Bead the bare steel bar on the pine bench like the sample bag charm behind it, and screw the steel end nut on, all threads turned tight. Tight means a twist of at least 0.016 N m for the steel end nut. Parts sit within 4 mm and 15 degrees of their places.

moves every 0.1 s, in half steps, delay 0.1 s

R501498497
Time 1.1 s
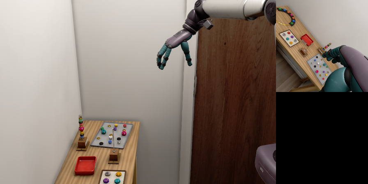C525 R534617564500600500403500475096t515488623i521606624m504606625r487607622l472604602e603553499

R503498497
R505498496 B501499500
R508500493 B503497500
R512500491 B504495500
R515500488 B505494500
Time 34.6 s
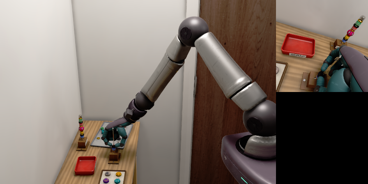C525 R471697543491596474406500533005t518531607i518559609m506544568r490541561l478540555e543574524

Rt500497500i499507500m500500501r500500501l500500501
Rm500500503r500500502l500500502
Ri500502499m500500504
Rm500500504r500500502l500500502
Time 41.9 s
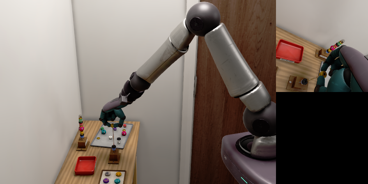C525 R471674543500600500406500533003t518533606i518559608m507544568r490541561l479540555e546559499

R502526499
R503536501493500503500
R503542501485500506500
R503544503479500508500
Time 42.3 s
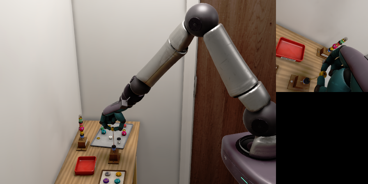C525 R471678543500600499406500533003t518533606i518559608m507544568r490541561l479540555e545560503

R503540501476500509500
R503538501474500510500
R503538501472500511500e497536555
R503542501474500510500
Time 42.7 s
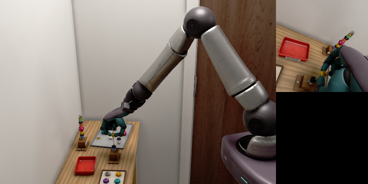C525 R471686542496599487406500533003t518533606i518559608m507544568r490541561l479540555e546565514

R502544499478500509500
R504542499485500506500i501497498
R504536499491500504500
R502524499
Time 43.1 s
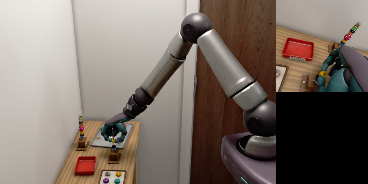C525 R471692542491596474406500533003t518533606i518559608m507544568r490541561l479540555e545571522

R502512499
hold
hold
hold
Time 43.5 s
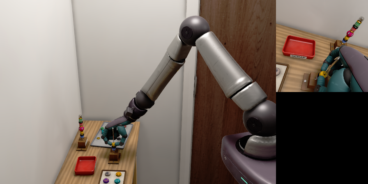C525 R471696542491596472406500533003t518533606i519559608m507544568r490541561l479540555e544574525

Ri500498499
Rt500501500i500499500
Rt500499500i500501500
Rt500496500i500504500
Rt500495501
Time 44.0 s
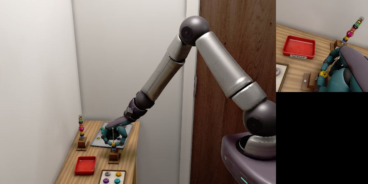C525 R471696542491596472406500533004t518533606i519560608m507544568r490541561l479540555e544574525

Rt500497500i500504500
Ri499503500m500500503r500500502l500500502
Rm500500504l500498503
R503498501m500500505
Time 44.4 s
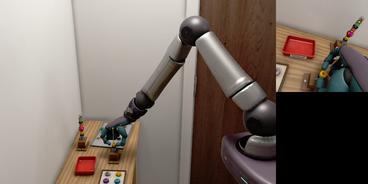C525 R471696542491596472406500533010t518529606i518565608m507544570r490541562l478540556e544574525

R507498512r500500502l501499503
R512496532r500500502
R516498560504504499500r500500502
R519500585509508496500r500500502l500500501
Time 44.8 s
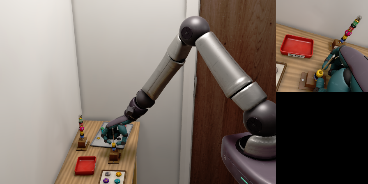C525 R472696545491596472406500533011t518529606i518565608m507544574r490541564l479539559e544574525

R521502606515514494500
R521506618518520491500r500499501
R521508624522524490500
R518510626523526487500
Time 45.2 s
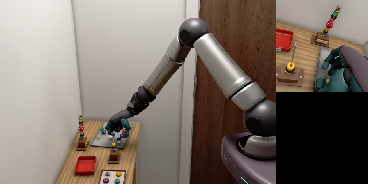C525 R474696562492598480409501541011t518529606i518565608m507544574r490541566l479539560e544576527

R518512626525528488500
R517514624524526489500
R517518618522522490500
R515522608518518491500
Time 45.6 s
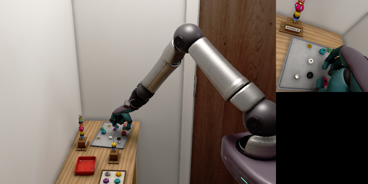C525 R477699583497600493416501554011t518529606i518565608m507544574r490540566l479539560e540581527

R512522583
R509518558
R506510534
hold
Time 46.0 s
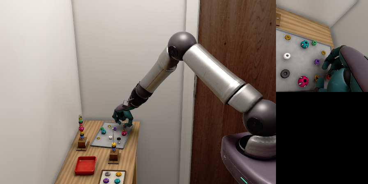C525 R479703597500600499419500559011t518529606i518565608m507544574r490540566l479539560e536588530

R501500504
hold
hold
R503508497e494506500
R503518497
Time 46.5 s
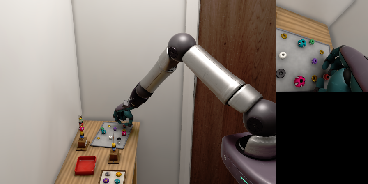C525 R479703598500600500419500559011t518529606i518565608m507544574r490540566l479539560e535589531

R503530497
R504536499
R504532499
R504526499
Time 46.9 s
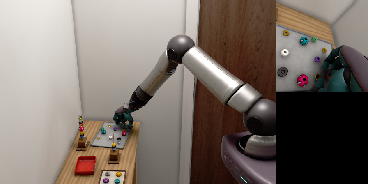C525 R479707598500600500419500559011t518529606i518565608m507544574r490540566l479539560e535592532

hold
hold
hold
hold
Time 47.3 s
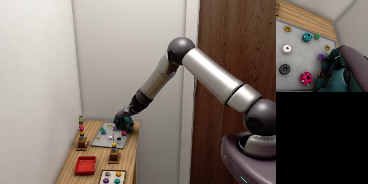C525 R479711598500600500419500559011t518529606i518565608m507544574r490540566l479539560e536594534

Rt500505500i501495500
hold
Ri501495500
Ri500495500
Rt500501500i500495500
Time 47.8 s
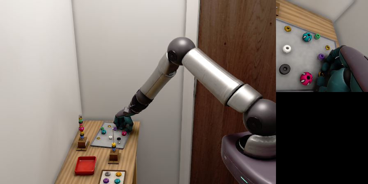C525 R479711598500600500419500559004t518533606i518561608m507544574r490540566l479539560e536594534

Rt499501500i500495500
Rt500500499i500498499l500500499
Ri500499498m500500498r500500497l500501498
Rt501504498i501497498m500500497l501500497
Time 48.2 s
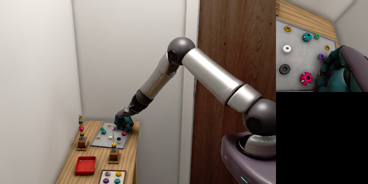C525 R479711598500600500419500559003t517532607i518557609m507544574r490540566l479539560e536594534

R502486495r500500497l501500497
R499468487m500500497r500501498l500501498
R497446469500498500500
R493428447500494500500
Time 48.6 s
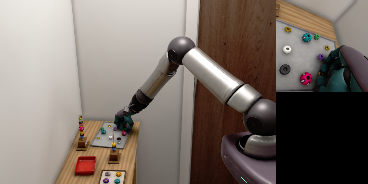C525 R479709597500600500419500559003t518533607i519558608m507544571r490540562l479539556e536592533

R491416424500490500500
R489412408500486500500
R486414396500482500500
R487416392500480500500m500500499r500500499l501500499
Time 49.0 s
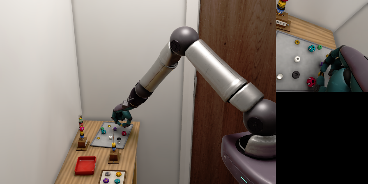C525 R477697587500600500417500555003t518533607i519558608m507544569r490541562l478540556e537581525

R485420388500478500500
R485422386500476500500e518434418
R484424384500476500500e519438414
R486426383499478498500e519444414
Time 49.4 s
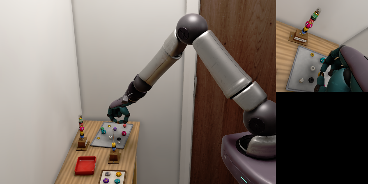C525 R475684570500600500411499545003t518533607i519558609m507544568r490541561l479540555e541569514

R485432386499482498500e523450419
R487442394500486500500e521458426
R488458412e516468440
R492474434e511480455
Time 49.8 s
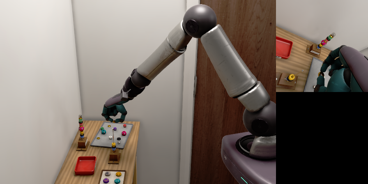C525 R472673552500600501406500535003t518533607i519558609m507544568r490541561l479540555e545560501

R496486461
hold
R502496493497500499500
hold
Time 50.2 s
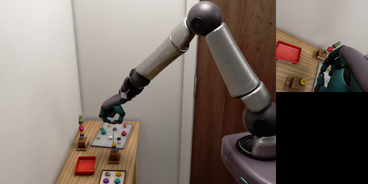C525 R471670543500600501406500533003t518533607i519558609m507544568r490541561l479540555e546558495

hold
hold
hold
R504510500
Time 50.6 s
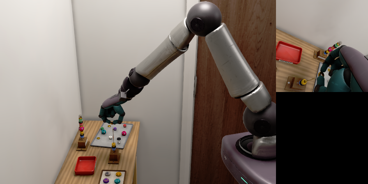C525 R471670543500600500406500533003t518533607i519558609m507544568r490541561l479540555e546558495

R505520502
R505526502501500502500
R503524503
R503520501
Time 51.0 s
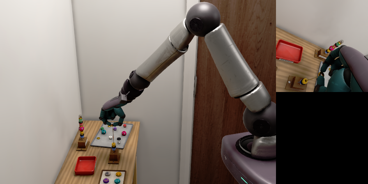C525 R471673543500600500406500533003t518533607i519558609m507544568r490541561l479540555e545558497

R502516499
R502518499
R502526499
R503542501
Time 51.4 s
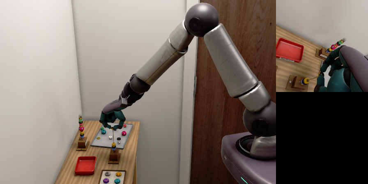C525 R471676543500600500406500533003t518533607i519558609m507544568r490541561l479540555e545560500

R502556499
R504568499
R504568499500500500500
R504556500
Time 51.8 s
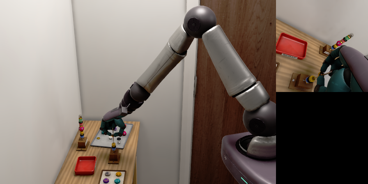C525 R471686543500600500406500533003t518533607i519558609m507544568r490541561l479540555e546563511

R501538502
R497520499
hold
hold
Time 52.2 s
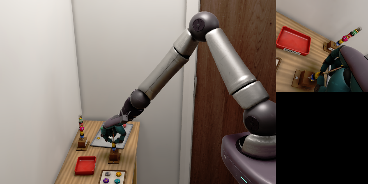C525 R471693543500600500406500533003t518533607i519558609m507544568r490541561l479540555e553572530

hold
hold
Rt499502499
Rt500501500i500499500
Rt500499500i500501500
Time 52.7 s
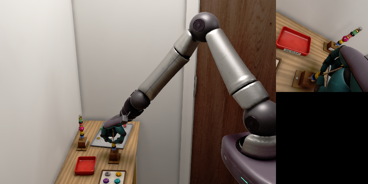C525 R471693543500600500406500533003t518533607i519558608m507544568r490541561l479540555e553572531

Rt501496501i500503500
Rt500494501i499506500
Rt499492501i498511500m500500502r500500502l500500502
Rt499495500i499508499m500500504l500499502
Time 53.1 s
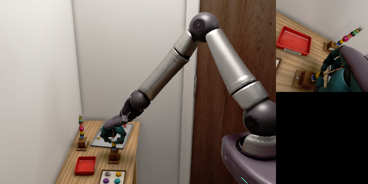C525 R471693543500600500406500533008t518530607i519561608m507544568r490541561l479540555e553573531

Rt499498499m500500505r500500503l500499503
Rl500499503
Rr500500502l500500502
R503498501m499500501r500500502
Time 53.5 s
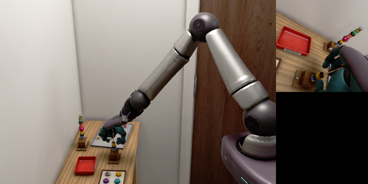C525 R471693543500600500406500533016t517525607i518569607m507544573r490541564l479539559e553573531

R508498514l500500501
R512498532500502500500
R519500555500514500500
R521504571500528500500e504506511
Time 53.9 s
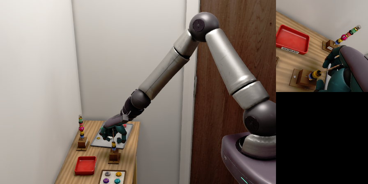C525 R472693546500600500406500534016t517525607i518569607m506544574r490541566l478539560e553572530

R522508580500540500500e508514521
R519510578500548500500
R518512575500550500500
R515512569500550500500
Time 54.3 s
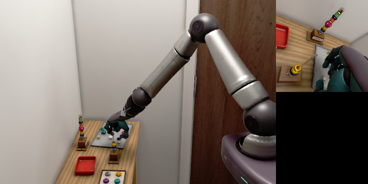C525 R474694559500600500415500553016t517525607i518569607m506544574r490541566l478539560e554574532

R515512567502550499500
R514512565502550499500
R514514565502552499500e486526514
R515514567501552502500
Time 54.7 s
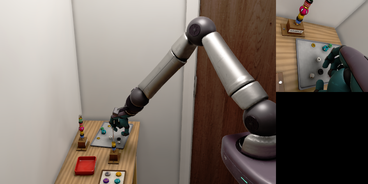C525 R476697570500600500433500574016t517525607i518569607m506544574r490541566l478539560e552577534

R516520571501550502500
R518524575500546500500
R515526569502536499500
R513524557502524499500
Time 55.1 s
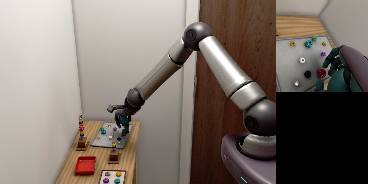C525 R478700581500600500456500590016t517525607i518569607m506544574r490541566l478539560e550582537

R510516537
hold
hold
hold
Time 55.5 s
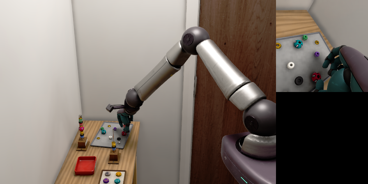C525 R480703588500600500463500593016t517525607i518569607m506544574r490541566l478539560e548586539

hold
R502510499
R502520499
R502530499
R501534497
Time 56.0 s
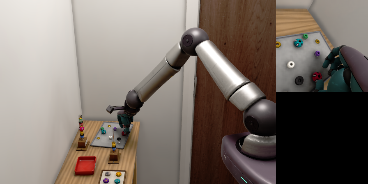C525 R480705588500600500463500593016t517525607i518569607m506544574r490541566l478539560e548587540

R501530497
R501524497
R502514499
R502506499
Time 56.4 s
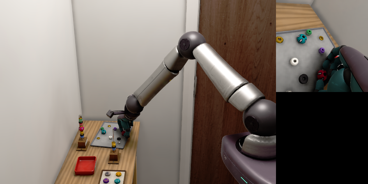C525 R480710588500600500463500593016t517525607i518569607m506544574r490541566l478539560e546591540

hold
hold
hold
Rt500505500i500495500
hold
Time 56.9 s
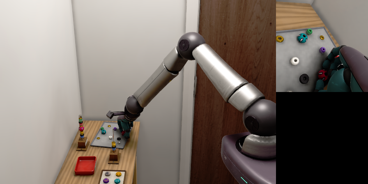C525 R479711588500600501463500593016t517525607i518569607m506544574r490541566l478539560e545591540

Ri500495500
Ri501495500
Rt500498499i500499499
Rt500499499i500498499m500500498r500500498l500500498
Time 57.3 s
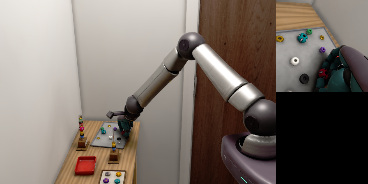C525 R480711588500600501463500593009t517529607i518564608m506544574r490541566l478539560e545591541

R503490497i500499499m500500497r500500497l501500497
R502476493t501503500i500498500
R499456481498496501500m500500497r499500497l501501498
R495434464498486501500l500501498
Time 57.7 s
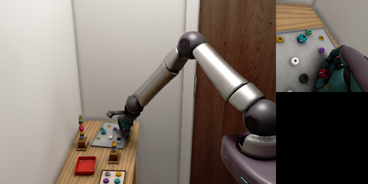C525 R480709587500600500463500593010t517528606i518563608m506544571r491541563l479539557e545590540

R491420448500474500500t500502499i500497499m500500498
R489418436500464500500t500502499
R489422431500458500500
R490430433500454500500t500502499r500501499
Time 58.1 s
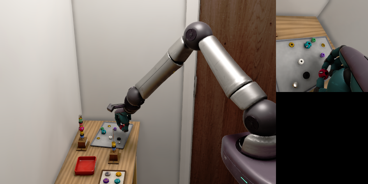C525 R478697579500600500450500587009t518529606i518563608m506544569r490541561l479540555e550581537

R490436433500452500500
R490442435500452500500
R488444434498452501500
R488444434498454501500
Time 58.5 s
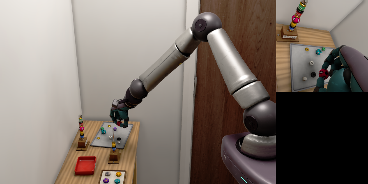C525 R476687569500600500429500571008t518530606i518563608m506544569r490541561l479540555e556573533

R487442432498454501500
R488442428500454500500
R488440423500454500500
R487442415500456500500
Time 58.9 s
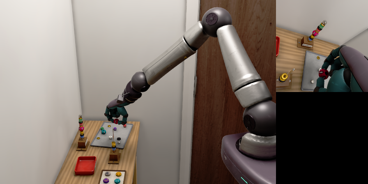C525 R474678558500600500414500551008t518530606i518563608m506544569r490541561l479540555e564569534

R486448418500464500500
R488462430
R492478450
R495490470498496501500
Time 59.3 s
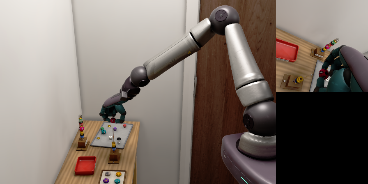C525 R471671546500600500406500534008t518530606i518563608m506544569r490541561l479540555e570568535

R499496485
hold
hold
hold
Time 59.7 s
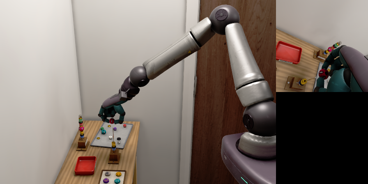C525 R471670543500600499406500533008t518530606i518563608m506544569r490541561l479540555e570567535

R503508497
R505518496
R507524495
R505522496
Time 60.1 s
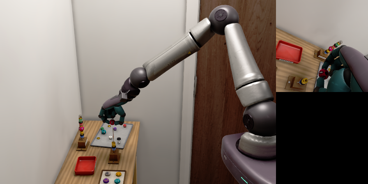C525 R471672543500600499406500533008t518530606i518563608m506544569r490541561l479540555e570568535

R503518497
R501516497
R502518499
R502524499
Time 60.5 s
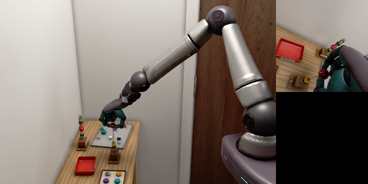C525 R471675543500600499406500533008t518530606i518563608m506544569r490541561l479540555e568568534

R501536497
R502550499496500501500
R502560499493500503500
R502566499487500505500
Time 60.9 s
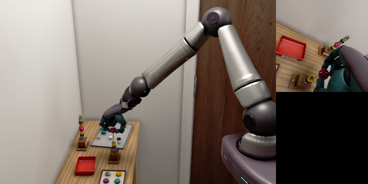C525 R471681543500600498406500533008t518530606i518563608m506544569r490541561l479540555e564569534

R502556499489500506500
R502544499491500505500e479522512
R504524499
hold
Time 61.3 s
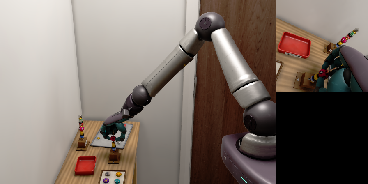C525 R471690543497600493406500533008t518530606i518563608m506544569r490541561l479540555e559573536

hold
hold
hold
hold
Rt499500500i500498500
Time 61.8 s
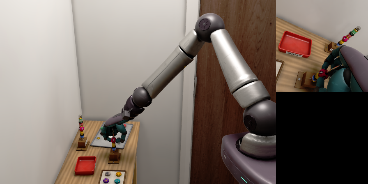C525 R471691543497600492406500533008t518530606i518563608m506544569r490541561l479540555e559574537

Rt500501500i500499500
Rt500498500i500502500
Rt500495501i500504500
hold
